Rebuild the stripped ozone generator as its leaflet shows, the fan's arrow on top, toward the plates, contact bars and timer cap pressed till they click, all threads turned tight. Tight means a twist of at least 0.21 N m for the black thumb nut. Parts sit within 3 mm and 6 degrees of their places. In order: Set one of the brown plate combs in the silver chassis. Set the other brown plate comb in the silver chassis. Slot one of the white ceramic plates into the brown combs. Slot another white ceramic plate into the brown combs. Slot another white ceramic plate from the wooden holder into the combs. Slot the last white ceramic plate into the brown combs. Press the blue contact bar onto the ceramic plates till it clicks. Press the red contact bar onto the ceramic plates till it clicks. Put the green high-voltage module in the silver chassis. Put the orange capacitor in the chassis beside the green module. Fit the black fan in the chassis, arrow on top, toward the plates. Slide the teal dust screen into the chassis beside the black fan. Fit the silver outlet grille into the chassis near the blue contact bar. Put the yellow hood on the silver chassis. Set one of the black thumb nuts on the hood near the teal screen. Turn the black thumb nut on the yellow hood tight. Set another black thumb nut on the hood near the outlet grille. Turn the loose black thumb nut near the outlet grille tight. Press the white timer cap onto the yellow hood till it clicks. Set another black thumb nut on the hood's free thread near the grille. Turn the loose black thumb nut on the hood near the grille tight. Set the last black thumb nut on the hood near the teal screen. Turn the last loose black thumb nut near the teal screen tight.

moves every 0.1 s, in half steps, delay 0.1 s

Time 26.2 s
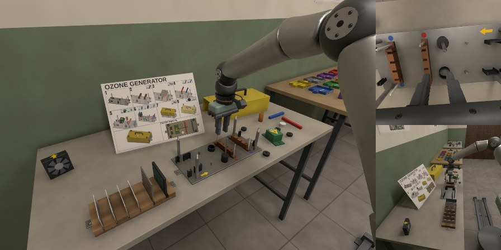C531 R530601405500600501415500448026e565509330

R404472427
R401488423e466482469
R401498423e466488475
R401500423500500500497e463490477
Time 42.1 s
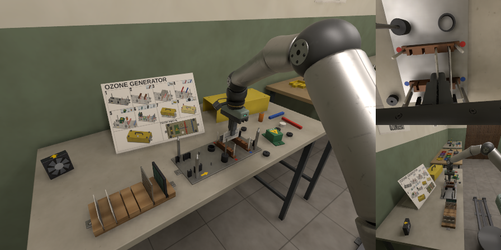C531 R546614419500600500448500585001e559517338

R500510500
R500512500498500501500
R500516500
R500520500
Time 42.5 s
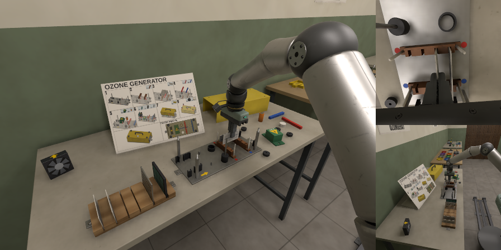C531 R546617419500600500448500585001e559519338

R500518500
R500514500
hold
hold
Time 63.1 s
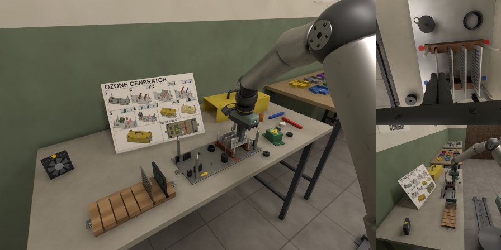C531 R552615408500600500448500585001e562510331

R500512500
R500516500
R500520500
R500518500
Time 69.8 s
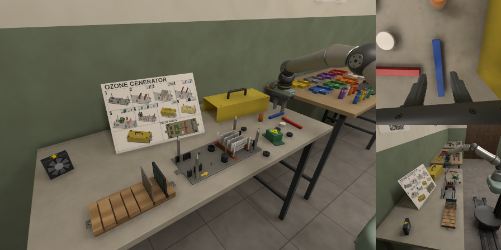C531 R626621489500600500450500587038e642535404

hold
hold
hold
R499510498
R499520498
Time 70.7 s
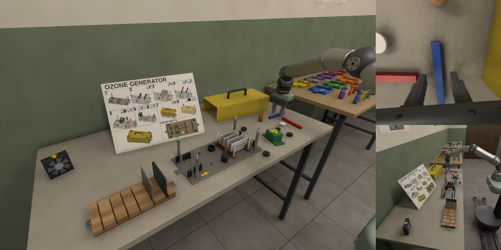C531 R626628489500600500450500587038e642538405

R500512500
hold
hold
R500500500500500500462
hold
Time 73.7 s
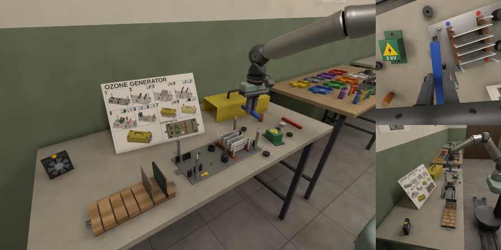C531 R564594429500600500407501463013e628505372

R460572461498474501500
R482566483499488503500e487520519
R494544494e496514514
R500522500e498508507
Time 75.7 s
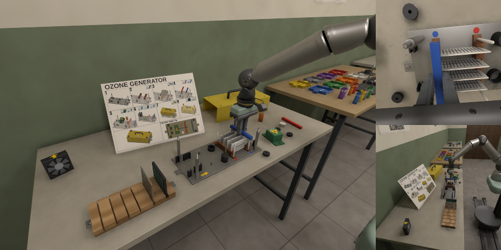C531 R556614421500600500415500448013e621512376

hold
R502520499
R502512499
R502504499
R502498499
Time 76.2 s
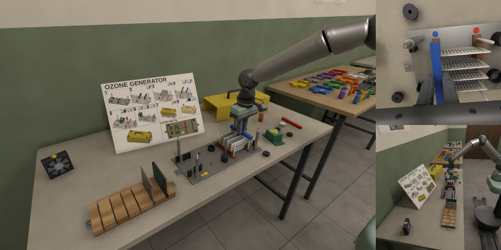C531 R556614421500600500415500448013e621512376

R502496499
hold
hold
R502496499500500500514
hold
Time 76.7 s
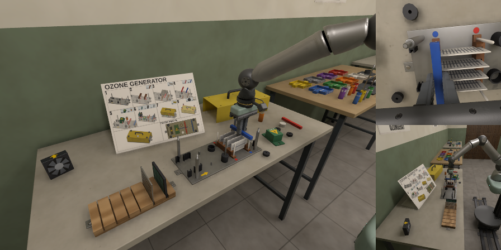C531 R556614421500600500415500447014e621512376

hold
hold
hold
hold
R498484501
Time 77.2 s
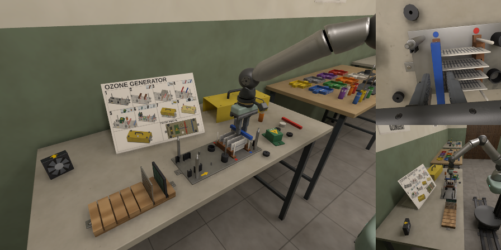C531 R557613421500600500415500448027e622511376

R506468504
R537468522500502500500
R570476540500504500503
R594490553500504500500
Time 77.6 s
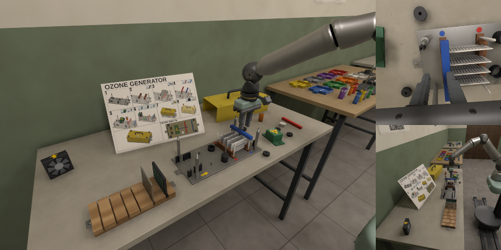C531 R562607425500600500414500448029e624509375

R604504558499504498500
R607514561499506498500
R604516560500506500503
R604516560500506500500
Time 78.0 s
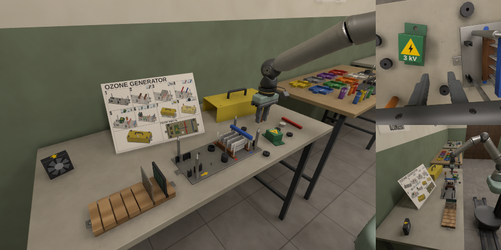C531 R585608437500600500412500452033e635506377

R606516560500504500500e551506525
R604516560500504500500
R607516561500506500503
R604520560502506499500
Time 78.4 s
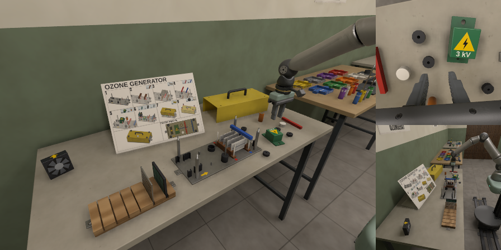C531 R608612451500600500411500455036e646507382

R604520558502504499500
R599526556500504500500
R589530551500506500500
R560530535
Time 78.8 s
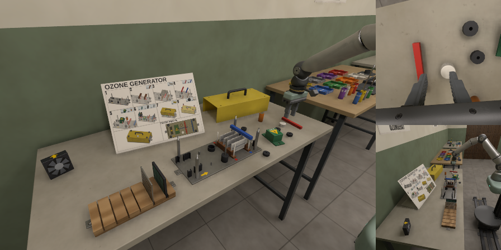C531 R631617463500600500409500459036e655512389

R532524519
R513514508
hold
R500500500
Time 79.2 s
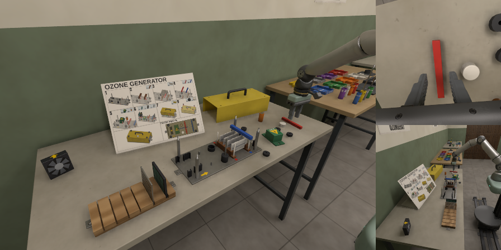C531 R637622467500600500409500460036e658516393

hold
R498502501
R498510501
R498518501
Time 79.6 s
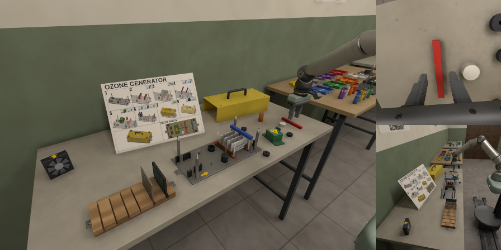C531 R637622467500600500409500460036e658516393

R499526498
R499530498
R498528501500502500500
R498522501
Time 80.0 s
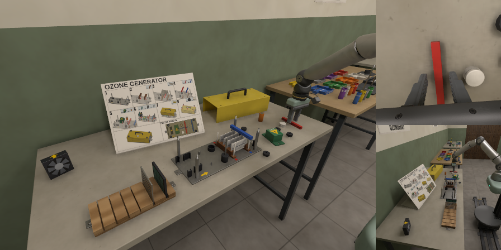C531 R637628467500600500408500460036e658518395

hold
hold
R500500500500500500464
hold
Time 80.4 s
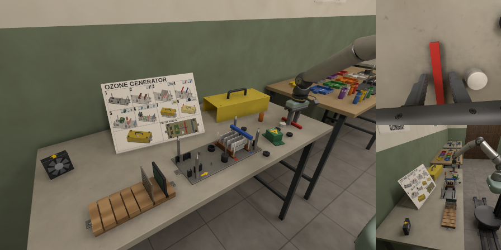C531 R637630467500600500408500460033e657519396

hold
hold
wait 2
R500484500
R500460500
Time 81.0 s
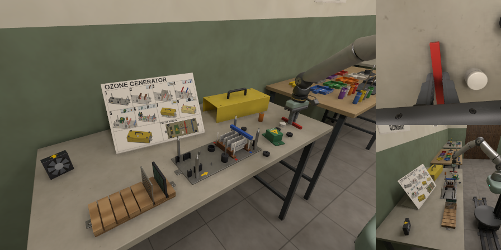C531 R637629467500600500408500460013e657519396

R497426497
R489400493e505460465
R472390484500498500500
R453396473
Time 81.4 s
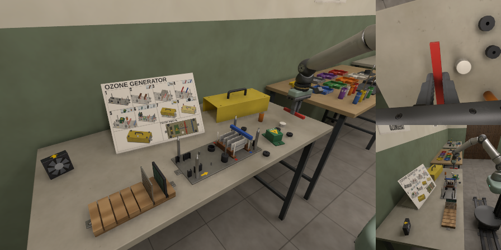C531 R635612466500600500408500460013e658513390

R427416459498496501500
R411440447498496501500
R400466440499496498500
R393484439499496498500
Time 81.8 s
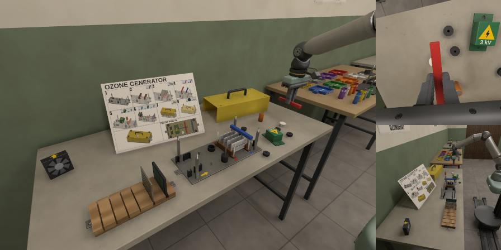C531 R618595456500600500409500458013e653504380

R391496439500496500500
R393498439501494502500
R393498437
R391500437500496500500
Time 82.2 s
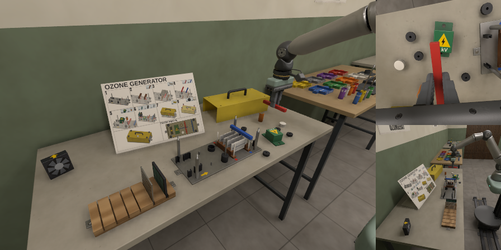C531 R594594442500600500411501454013e644502374

R391502437498494501500e458508495
R393500437e459510497
R393500439500496500500e451514493
R391504437500494500500e445518493
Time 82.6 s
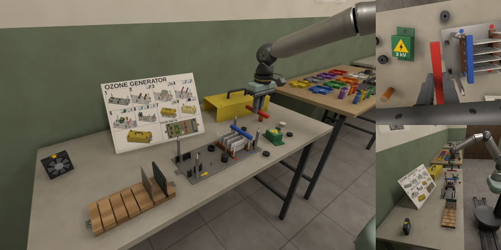C531 R570594429500600500412500452013e634503372

R393512437e444522496
R398522439501496502500
R409542448501496502500
R427560457500496500500
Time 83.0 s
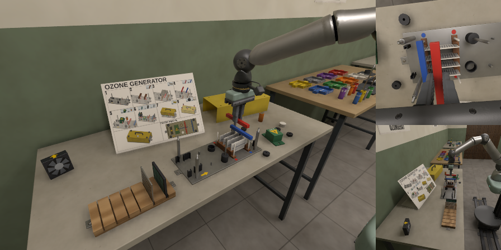C531 R546597415500600500414500448013e621508371

R456558475
R482542491
R497522499
hold
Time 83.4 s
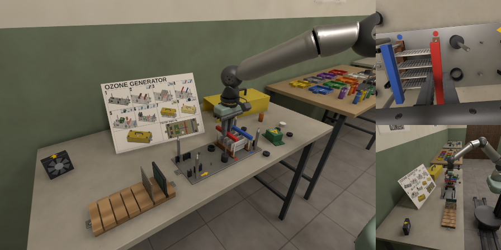C531 R538608410501600500415500447013e612515372

hold
hold
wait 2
R501504502
R501508502
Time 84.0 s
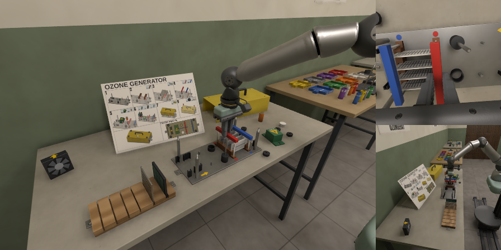C531 R538609410500600500415500447013e612515372

R502510499
R502510499
R500510500
R498510501
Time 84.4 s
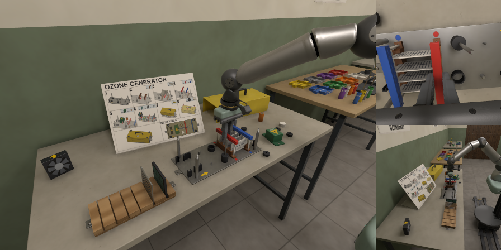C531 R539611410500600500415500447013e612515373

R500512500
R500512500
R500514500
R500518500
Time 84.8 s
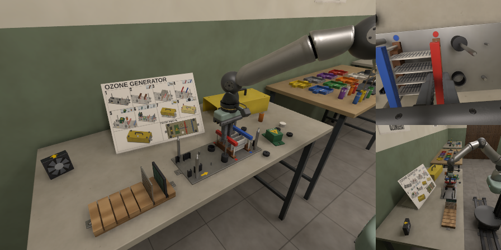C531 R538613410500600500415500447013e611516373

R500524500
R500528500
hold
R500528500
hold
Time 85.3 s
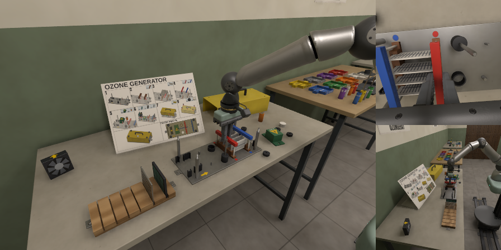C531 R538613410500600500415500447013e611516373

hold
R500520500
R500512500
R500504500
R500498500
R500496500
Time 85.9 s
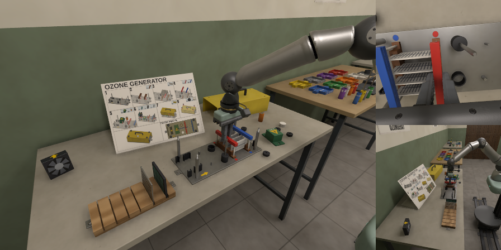C531 R538613410500600500415500447013e611516373

hold
hold
R500496500500500500514
hold
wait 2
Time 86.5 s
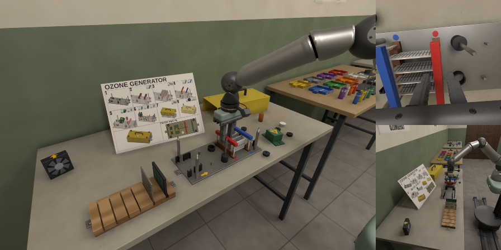C531 R538613410500600500415500447027e611516373

hold
hold
R500486500
R507470502500502500507
R539466515500506500500
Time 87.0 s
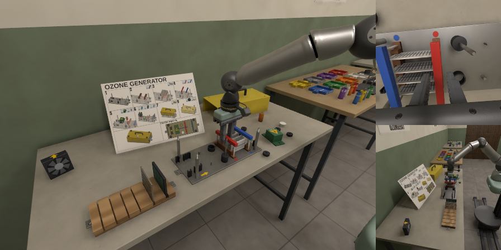C531 R538612410500600500415500447027e612515373

R575472528500508500517
R599484537500510500500
R607498538500512500509
R611506541500514500500e563474504
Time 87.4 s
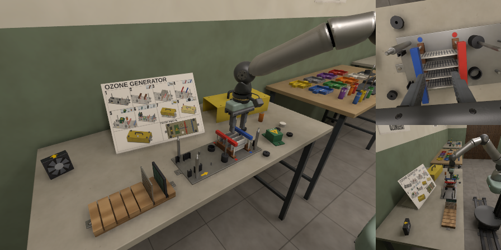C531 R553606416500600500412500452044e621508371

R613508542500514500509
R613512542499512498500
R608514540499512498508
R605520537500512500500
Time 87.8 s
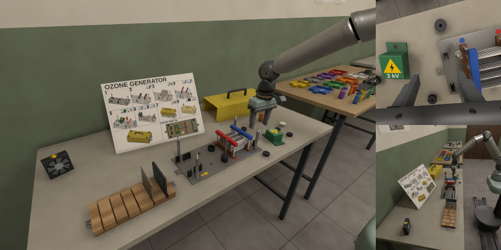C531 R578607425500600500408500461062e635503372

R594524534500512500500
R565526525
R534524514500504500500
R512514504
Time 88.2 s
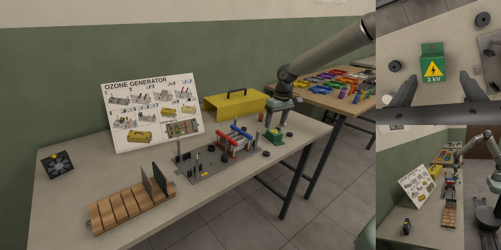C531 R597612432500600500405500469070e642501373

R503504501500500500503
R500500500
hold
hold
hold
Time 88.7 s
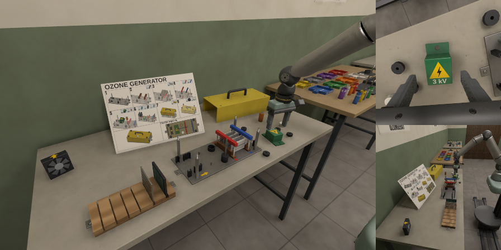C531 R599614432500600500405500470073e643502374

R498514501
R498528501499502498500
R498538501
R499538498500500500500
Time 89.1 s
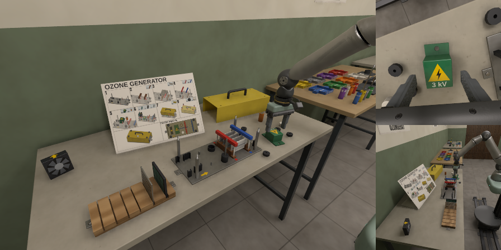C531 R599618433500600500405500470073e642503375

R500534500
R500528500
R500518500
hold
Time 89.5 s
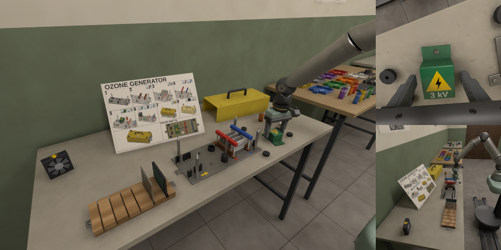C531 R599625432500600500405500470073e640506379

hold
R500500500500500500460
R500500500500500500460
R500500500500500500460
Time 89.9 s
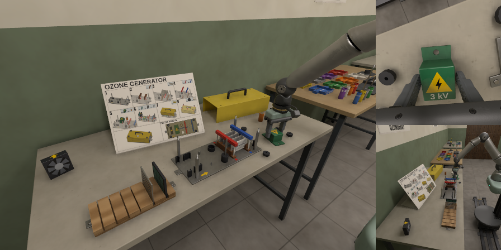C531 R599626432500600500405500470049e640506379

R500500500500500500490
R500500500500500500490
R500500500500500500490
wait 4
R500482500
R499462498
R497428499500498500500
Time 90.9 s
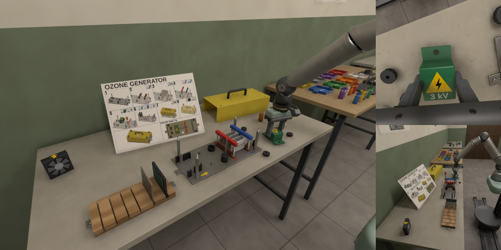C531 R599623432500600500405500470049e640506378

R495402497500494500500
R485386494500482500500
R471388489500466500500
R456406481500448500500
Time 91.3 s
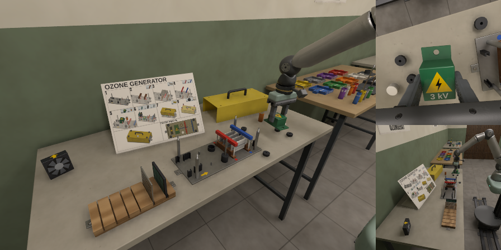C531 R596601431500600500408500460049e643499370

R443430475500434500500
R436458473500426500500e497502503
R436482473500424500500
R439494474500426500500
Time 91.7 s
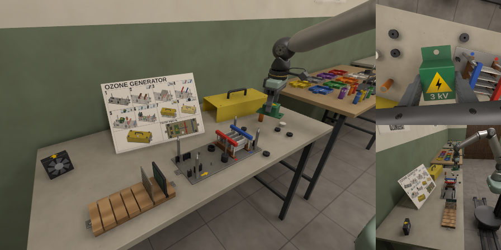C531 R583588426500600500440500420049e644497366

R436496473500426500500
R436500471500426500500
R436500473500424500500
R436500473500426500500
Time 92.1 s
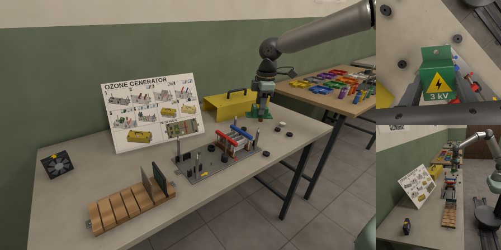C531 R569588420500600500493500400049e640500369

R436500473501426502500
R436498471501424502500
R438498472500424500500
R438500472500426500500
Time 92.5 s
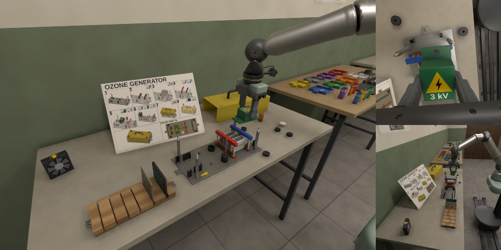C531 R555588414500600501550501413049e634504374

R436500473500426500500
R436498471500426500500
R436500473500426500500e463536523
R438500472501424502500
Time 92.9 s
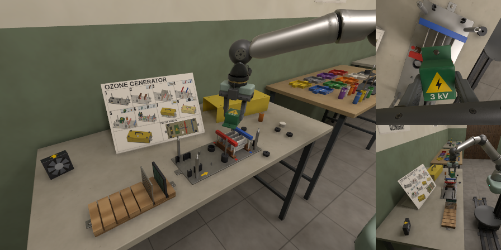C531 R541588407500600500589500454049e626511378

R438502472501424502500
R437512470500426500500
R436528473500426500500
R439556476500430500500
